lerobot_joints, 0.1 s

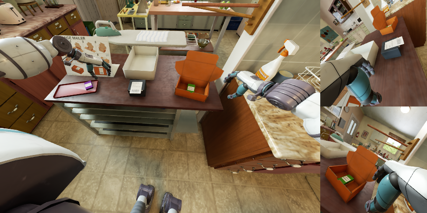R joints 79 68 -68 121 36 -39 52, 708 -214 191, 33 21 -92, 87 31 38, 74, tips 22 10 153, 29 106 155, 6 105 155. L joints 55 83 -42 88 110 -52 -51, 644 614 127, 5 5 -100, -74 67 0, 66, tips 21 -15 154, 30 -101 155, 6 -101 155. Torso joints 490. Base. Head 18 55. Camera 178 22 624, 55 18 -82, 31 -95 0
{"right_j1.pos": 78.5, "right_j2.pos": 67.6, "right_j3.pos": -68.2, "right_j4.pos": 121.3, "right_j5.pos": 35.8, "right_j6.pos": -38.6, "right_j7.pos": 52.3, "right_grip.pos": 63, "right_thumb_x.pos": 21.5, "right_thumb_y.pos": 10.5, "right_thumb_z.pos": 153.2, "right_index_x.pos": 29.4, "right_index_y.pos": 105.6, "right_index_z.pos": 154.7, "right_middle_x.pos": 6.3, "right_middle_y.pos": 105.0, "right_middle_z.pos": 154.7, "left_j1.pos": 55.3, "left_j2.pos": 82.5, "left_j3.pos": -42.1, "left_j4.pos": 87.9, "left_j5.pos": 109.5, "left_j6.pos": -52.4, "left_j7.pos": -51.3, "left_grip.pos": 56, "left_thumb_x.pos": 21.5, "left_thumb_y.pos": -14.5, "left_thumb_z.pos": 153.7, "left_index_x.pos": 29.7, "left_index_y.pos": -101.0, "left_index_z.pos": 154.6, "left_middle_x.pos": 5.7, "left_middle_y.pos": -101.2, "left_middle_z.pos": 154.8, "t1.pos": 489.5, "forward.pos": 0.0, "left.pos": 0.0, "turn_left.pos": 0.0, "pan.pos": 18.1, "tilt.pos": 54.9}

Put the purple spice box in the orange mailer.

{"right_j1.pos": 78.6, "right_j2.pos": 67.5, "right_j3.pos": -68.2, "right_j4.pos": 121.3, "right_j5.pos": 35.8, "right_j6.pos": -38.7, "right_j7.pos": 52.3, "right_grip.pos": 63, "right_thumb_x.pos": 21.5, "right_thumb_y.pos": 9.9, "right_thumb_z.pos": 153.2, "right_index_x.pos": 29.3, "right_index_y.pos": 105.8, "right_index_z.pos": 154.7, "right_middle_x.pos": 6.3, "right_middle_y.pos": 104.7, "right_middle_z.pos": 154.7, "left_j1.pos": 52.5, "left_j2.pos": 83.4, "left_j3.pos": -41.4, "left_j4.pos": 82.2, "left_j5.pos": 114.9, "left_j6.pos": -52.5, "left_j7.pos": -58.8, "left_grip.pos": 56, "left_thumb_x.pos": 21.3, "left_thumb_y.pos": -14.7, "left_thumb_z.pos": 153.7, "left_index_x.pos": 29.7, "left_index_y.pos": -101.1, "left_index_z.pos": 154.7, "left_middle_x.pos": 5.7, "left_middle_y.pos": -101.2, "left_middle_z.pos": 154.8, "t1.pos": 489.4, "forward.pos": 0.0, "left.pos": 0.0, "turn_left.pos": 0.0, "pan.pos": 18.1, "tilt.pos": 54.9}
